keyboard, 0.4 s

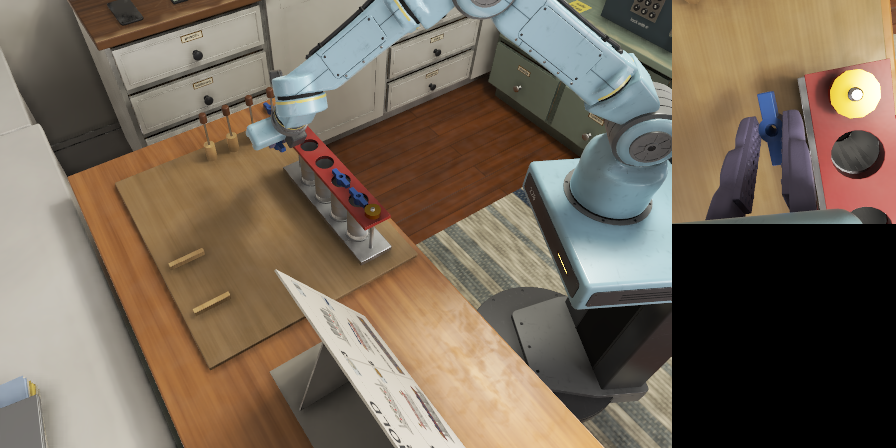R -122 706 823, -27 86 43, 84 0 54, 17. Camera 1703, -1 76 65, 100 2 0

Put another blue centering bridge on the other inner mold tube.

> d73 r25 s37 x7
